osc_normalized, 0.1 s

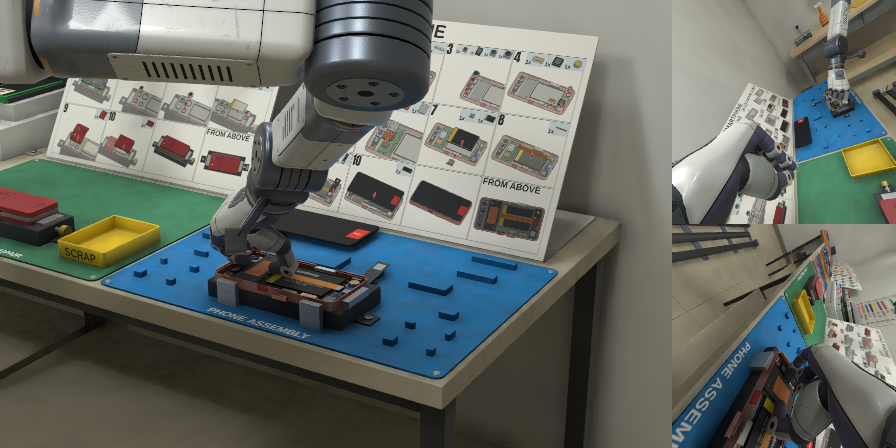R 483 -319 30, 47 -13 -87, 24 97 -1, 17, tips 17 24 107, 17 68 108, 7 44 64, -10 42 57, -22 41 52. L 676 9 265, -5 -20 -98, -3 98 -20, 0, tips 14 -39 123, 22 -48 125, 4 -49 124, -12 -51 122, -28 -53 110. Base. Camera -652 -806 561, 88 31 -36, 32 -95 -1

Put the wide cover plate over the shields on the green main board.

[0.000, 0.000, 0.016, 0.000, 0.000, 0.000, 0.54, 0.000, -0.013, 0.000, 0.000, 0.013, 0.001, 0.000, 0.000, 0.000, 0.000, 0.000, 0.000, 0.000, 0.000, 0.000, 0.000, 0.000, 0.000, 0.000, 0.000, 0.000, 1.00, 0.000, 0.000, 0.000, 0.000, 0.000, 0.000, 0.000, 0.000, 0.000, 0.000, 0.000, 0.000, 0.000, 0.000, 0.000, 0.000, 0.000, 0.000]
